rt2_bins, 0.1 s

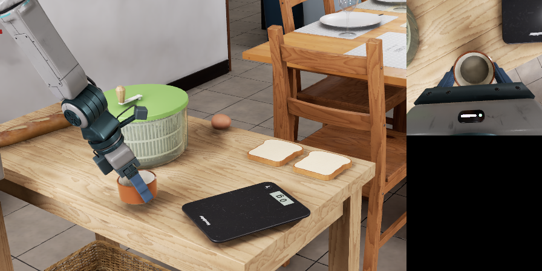R 453 353 43, 16 38 -91, 92 -40 0, 80. Camera 1407 -513 689, -61 69 -39, 76 64 -6

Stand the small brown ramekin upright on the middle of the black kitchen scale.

0 138 131 142 128 128 125 88
